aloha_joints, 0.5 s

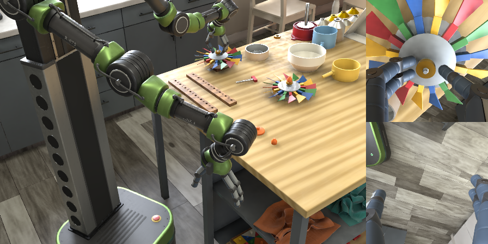R joints -4 55 21 3 -115 4, 659 -172 931, 0 0 -100, 100 0 0, 126, tips 0 -75 146, 12 74 147, -12 74 147. L joints 75 29 61 -35 -101 -75, 168 760 892, 6 0 -100, -100 -7 -6, 35, tips 0 27 145, 12 -25 146, -12 -25 146. Torso joints 722. Base. Camera 1101 -972 1810, -46 68 -56, 85 53 -6
[1.316, 0.513, 1.065, -0.609, -1.764, -1.313, 0.28, 0.000, 0.027, 0.145, 0.012, -0.025, 0.146, -0.012, -0.025, 0.146, -0.073, 0.954, 0.362, 0.052, -2.013, 0.078, 1.00, 0.000, -0.075, 0.146, 0.012, 0.074, 0.147, -0.012, 0.074, 0.147, 0.722, 0.000, 0.000, 0.000]

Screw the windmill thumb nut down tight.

[1.316, 0.513, 1.066, -0.609, -1.763, -1.314, 0.16, 0.000, 0.018, 0.145, 0.012, -0.018, 0.146, -0.012, -0.018, 0.146, -0.073, 0.955, 0.360, 0.052, -2.012, 0.079, 1.00, 0.000, -0.075, 0.146, 0.012, 0.074, 0.147, -0.012, 0.074, 0.147, 0.722, 0.000, 0.000, -0.001]
